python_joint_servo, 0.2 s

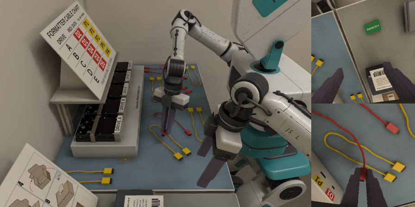R joints 124 16 -111 103 113 -61 30, 430 21 69, 16 20 -97, -76 65 1, 14. L joints 151 70 -113 115 115 -100 30, 376 321 208, 25 -7 -97, 26 97 0, 90. Torso joints 244. Base. Camera 540 712 722, -8 -80 -60, -99 11 -1
right.servo_j([2.157, 0.283, -1.931, 1.806, 1.967, -1.071, 0.529])
right.gripper.move(0.014)
left.servo_j([2.640, 1.227, -1.979, 2.007, 2.012, -1.747, 0.527])
left.gripper.move(0.090)
torso.move(0.244)
base.move(0.000, 0.000, 0.000)

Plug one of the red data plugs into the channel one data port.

right.servo_j([2.216, 0.176, -2.001, 1.729, 1.990, -1.055, 0.853])
right.gripper.move(0.000)
left.servo_j([2.639, 1.228, -1.979, 2.008, 2.012, -1.746, 0.527])
